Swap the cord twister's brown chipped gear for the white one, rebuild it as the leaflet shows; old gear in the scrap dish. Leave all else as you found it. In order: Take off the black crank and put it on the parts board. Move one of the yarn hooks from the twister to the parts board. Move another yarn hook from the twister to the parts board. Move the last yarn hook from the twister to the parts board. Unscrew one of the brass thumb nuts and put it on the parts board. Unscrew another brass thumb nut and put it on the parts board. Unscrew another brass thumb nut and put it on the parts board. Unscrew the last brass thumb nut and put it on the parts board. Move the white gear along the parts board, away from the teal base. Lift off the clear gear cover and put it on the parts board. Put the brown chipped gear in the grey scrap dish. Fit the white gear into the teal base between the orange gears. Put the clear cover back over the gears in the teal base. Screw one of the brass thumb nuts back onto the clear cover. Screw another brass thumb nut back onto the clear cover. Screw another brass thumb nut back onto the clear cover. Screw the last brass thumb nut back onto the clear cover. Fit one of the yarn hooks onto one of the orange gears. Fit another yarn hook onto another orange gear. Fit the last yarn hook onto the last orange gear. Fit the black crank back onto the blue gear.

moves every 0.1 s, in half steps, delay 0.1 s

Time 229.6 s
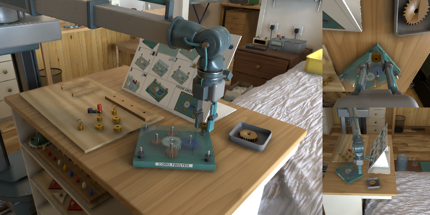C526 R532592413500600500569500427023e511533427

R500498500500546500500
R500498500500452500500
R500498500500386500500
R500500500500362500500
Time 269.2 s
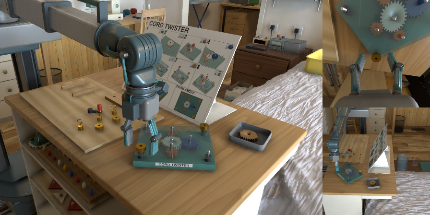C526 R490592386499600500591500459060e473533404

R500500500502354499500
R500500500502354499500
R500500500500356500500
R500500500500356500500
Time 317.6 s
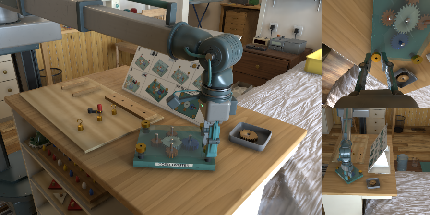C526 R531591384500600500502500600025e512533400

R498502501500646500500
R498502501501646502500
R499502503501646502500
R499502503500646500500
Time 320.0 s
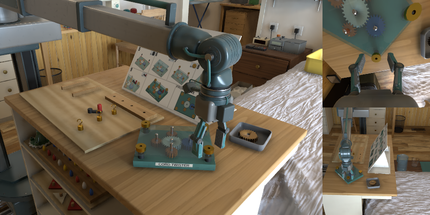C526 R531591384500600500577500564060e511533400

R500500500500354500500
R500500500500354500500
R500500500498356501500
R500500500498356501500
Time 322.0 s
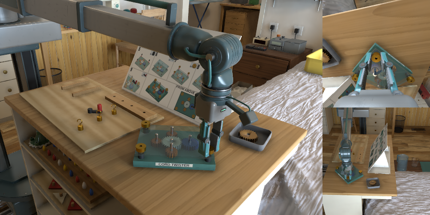C526 R531591384500600500422500438023e512533400

R500500500500634500500
R500500500500642500500
R500500500500644500500
R500500500500646500504
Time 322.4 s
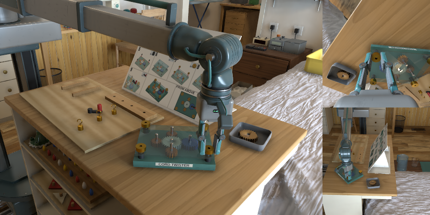C526 R531592384500600500400500502023e512533400

R500500500500646500500
R500500500500646500500
R500500500500646500500
R500500500500646500500
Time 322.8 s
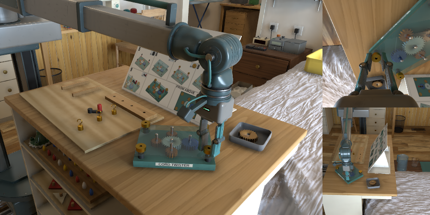C526 R531592384500600500439500579023e512533400

R500500500500646500500
R500500500500646500500
R500500500500646500500
R500500500500646500500
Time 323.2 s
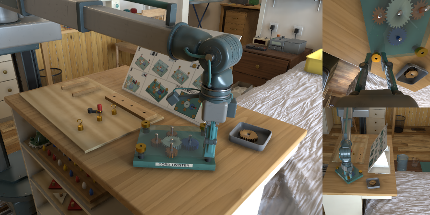C526 R531592384500600500524500597023e512533400

R500500500500646500500
R500500500500646500500
R500500500500646500500
R500500500500646500500
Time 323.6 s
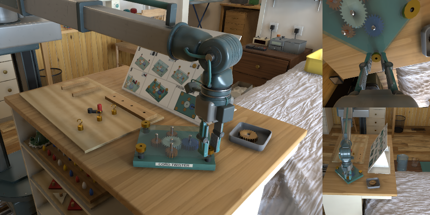C526 R531592384500600500591500542023e512533400

R500500500500646500500
R500500500500646500500
R500500500500646500500
R500500500500646500500
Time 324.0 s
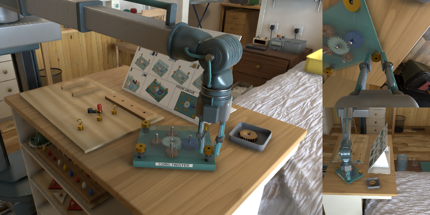C526 R531592384500600500589500455023e512533400

R500500500500646500500
R500500500500628500537
R500500500500546500500
R500500500500452500500
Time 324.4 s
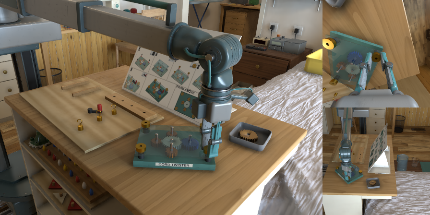C526 R531592384500600500523500403023e512533400

R500500500500386500500
R500500500500360500500
R500500500500356500500
R500500500500354500500
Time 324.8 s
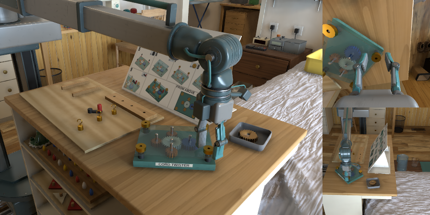C526 R531592384500600500555500417046e511533400

R500500500500354500500
R500500500500354500500
R500500500500354500500
R500500500500354500500
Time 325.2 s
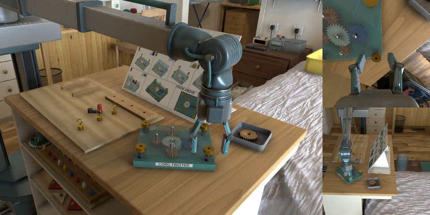C526 R531592384500600500600500503060e511533400

R500500500500354500500
R500500500500356500500
R500500500500356500500
R500500500500354500500
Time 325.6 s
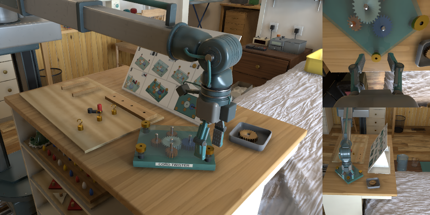C526 R531592384500600500560500580060e511533400

R500500500500354500500
R500500500500354500500
R500500500500354500500
R500500500500354500500
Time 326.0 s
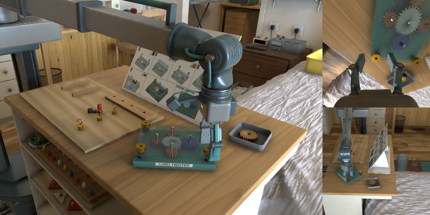C526 R531592384500600500486500599060e511533400

R500500500500356500500
R500500500500356500500
R500500500500354500500
R500500500500354500460
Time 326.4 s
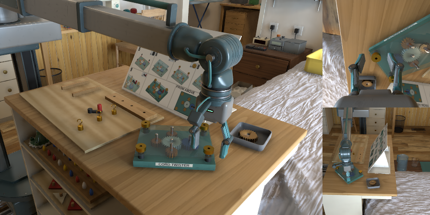C526 R531592384500600500414500551060e512533400

R500500500499354498460
R500500500499362498460
R500500500500404500460
R500500500500452500460
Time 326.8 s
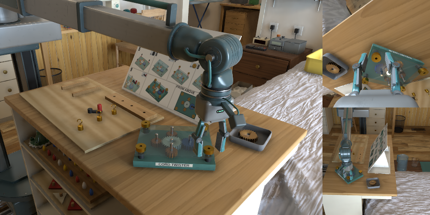C526 R531592384500600500406500465047e511533400

hold
hold
hold
hold
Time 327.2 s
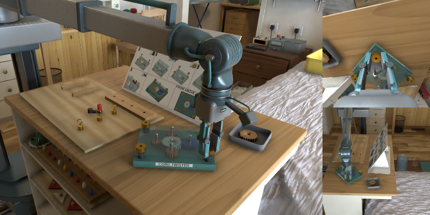C526 R531592384500600500422500438025e512533400

hold
R500500500500550500500
R500500500500600500500
R500500500500634500500
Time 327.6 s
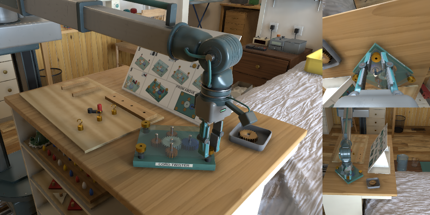C526 R531592384500600500417500443024e512533400

R500500500500642500500
R500500500500644500500
R500500500500646500504
R500500500500646500500
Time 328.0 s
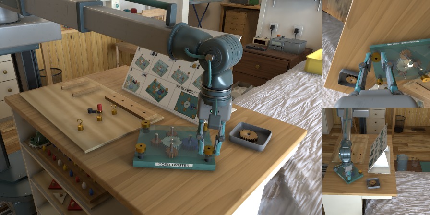C526 R531592384500600500403500524024e512533400

R500500500500646500500
R500500500500646500500
R500500500500646500500
R500500500500646500500
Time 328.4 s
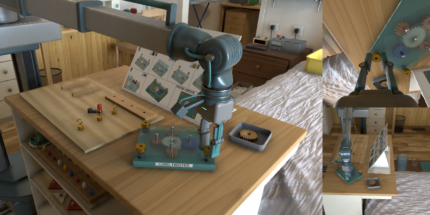C526 R531592384500600500458500591025e512533400

R500500500500646500500
R500500500500646500500
R500500500500646500500
R500500500500646500500
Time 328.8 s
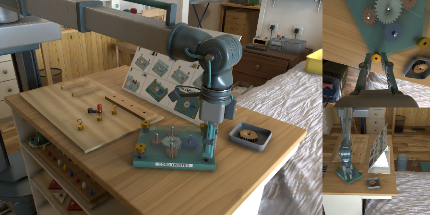C526 R531592384500600500535500594025e511533400

R500500500500646500500
R500500500500646500500
R500500500500646500500
R500500500500646500500
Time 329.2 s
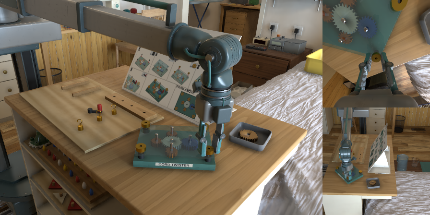C526 R531592384500600500598500520025e512533400

R500500500500646500500
R500500500500646500500
R500500500500646500500
R500500500500646500500
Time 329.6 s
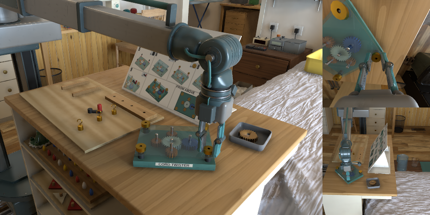C526 R531592384500600500577500436025e512533400

R500500500500628500535
R500500500500546500500
R500500500500452500500
R500500500500386500500
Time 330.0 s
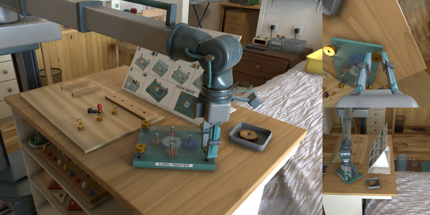C526 R531592384500600500516500401029e512533400

R500500500500360500500
R500500500500356500500
R500500500500354500500
R500500500500354500500
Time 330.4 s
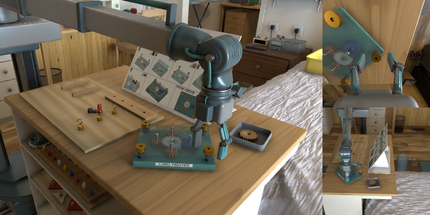C526 R531592384500600500580500440060e512533400

R500500500500354500500
R500500500501354502500
R500500500501354502500
R500500500500354500500
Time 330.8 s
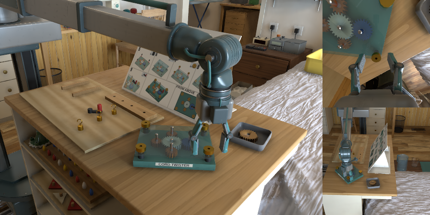C526 R531592384500600500597500525060e512533400

R500500500500356500500
R500500500500356500500
R500500500500354500500
R500500500500354500500
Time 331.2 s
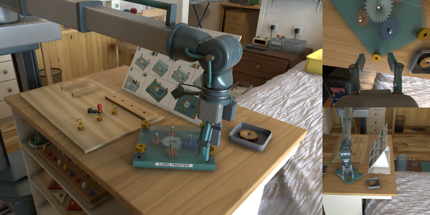C526 R531592384500600500541500591060e512533400

R500500500500354500500
R500500500500354500500
R500500500500354500500
R500500500500354500500
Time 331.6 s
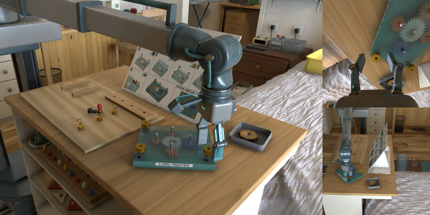C526 R531592384500600500454500589060e512533400

R500500500500356500500
R500500500500356500500
R500500500500354500460
R500500500500354500460
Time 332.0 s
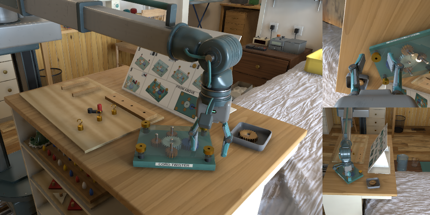C526 R531592384500600500402500520060e512533400

R500500500500362500460
R500500500500404500460
R500500500500452500460
R500500500500486500463
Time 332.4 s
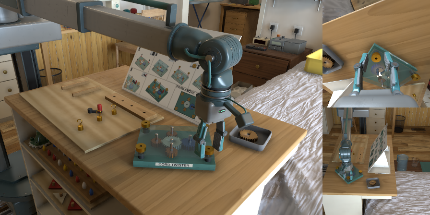C526 R531592384500600500418500443037e512533400

hold
hold
hold
hold
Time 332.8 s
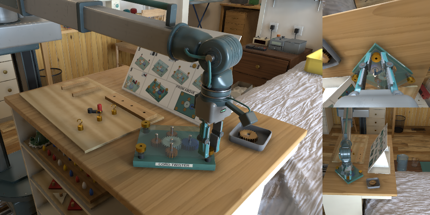C526 R531592384500600500422500438024e512533400

R500500500500550500500
R500500500500600500500
R500500500500634500500
R500500500500642500500
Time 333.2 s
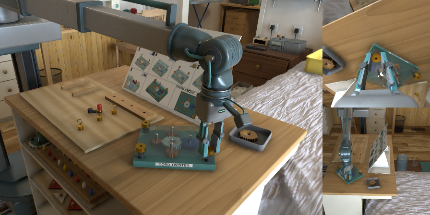C526 R531592384500600500408500460023e512533400

R500500500500644500500
R500500500500646500504
R500500500500646500500
R500500500500646500500
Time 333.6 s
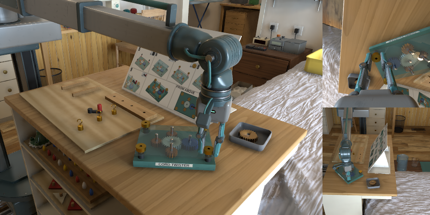C526 R531592384500600500411500545023e512533400

R500500500500646500500
R500500500500646500500
R500500500500646500500
R500500500500646500500
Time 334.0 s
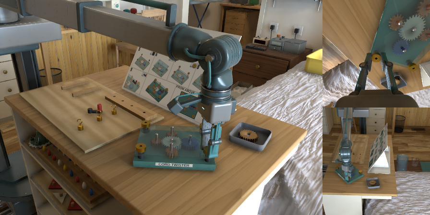C526 R531592384500600500480500598023e511533400

R500500500500646500500
R500500500500646500500
R500500500500646500500
R500500500500646500500
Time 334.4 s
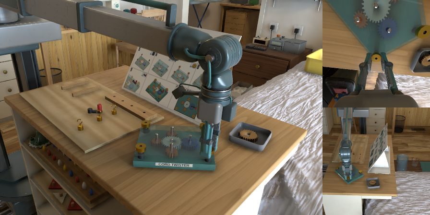C526 R531592384500600500564500577023e512533400

R500500500500646500500
R500500500500644500500
R500500500500644500500
R500500500500646500500
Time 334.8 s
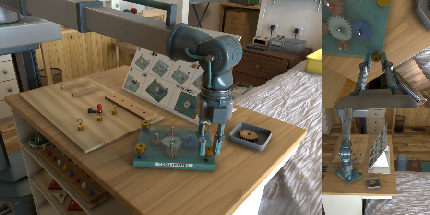C526 R531592384500600500600500498023e512533400

R500500500500646500500
R500500500500646500500
R500500500500646500500
R500500500500630500537
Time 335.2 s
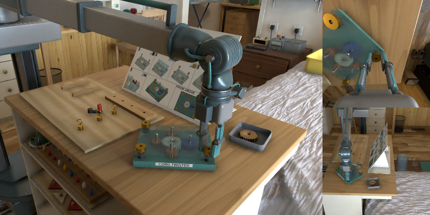C526 R531592384500600500561500421023e512533400

R500500500500546500500
R500500500500452500500
R500500500500386500500
R500500500500362500500
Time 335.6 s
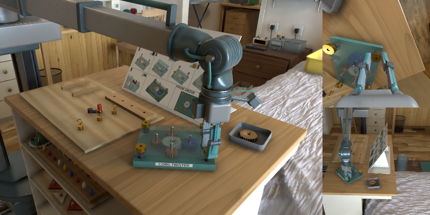C526 R531592384500600500520500402028e512533400

R500500500500356500500
R500500500500354500500
R500500500500354500500
R500500500500354500500
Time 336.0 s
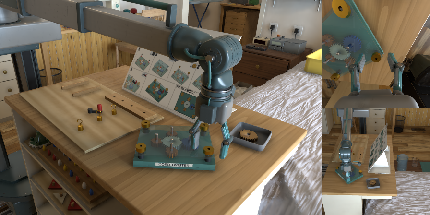C526 R531592384500600500591500459060e512533400

R500500500500354500500
R500500500500354500500
R500500500500354500500
R500500500501354502500
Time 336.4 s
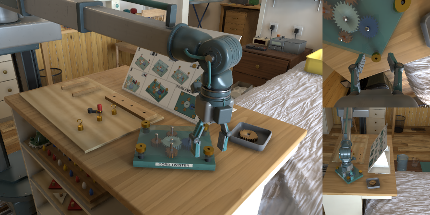C526 R531592384500600500589500546060e511533400

R500500500501354502500
R500500500500354500500
R500500500502356499500
R500500500500356500500
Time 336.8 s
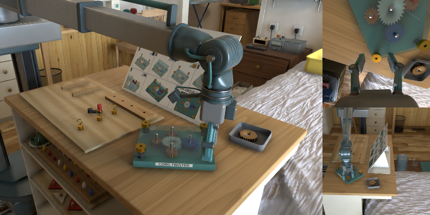C526 R531592384500600500520500598060e512533400

R500500500500354500500
R500500500500354500500
R500500500500354500500
R500500500500354500500
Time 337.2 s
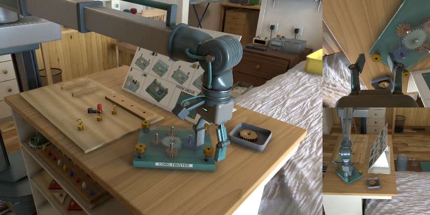C526 R531592384500600500436500577060e512533400

R500500500500354500500
R500500500500354500460
R500500500502356499460
R500500500502364499460
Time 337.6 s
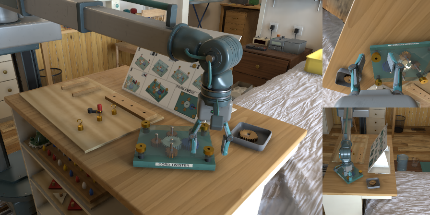C526 R531592384500600500400500497059e512533400

R500500500500404500460
R500500500500452500461
R500500500500484500500
hold
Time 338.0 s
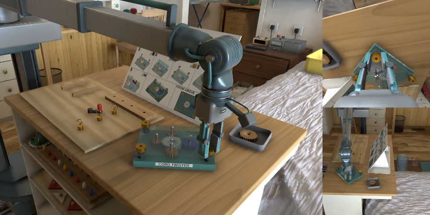C526 R531592384500600500421500439025e512533400

hold
hold
hold
R500500500500546500500
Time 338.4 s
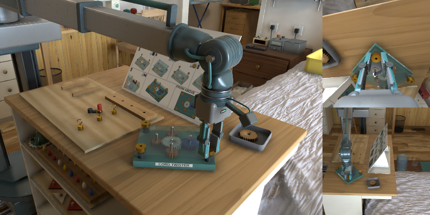C526 R531592384500600500422500437024e512533400

R500500500500592500500
R500500500500624500500
R500500500500632500500
R500500500500634500500
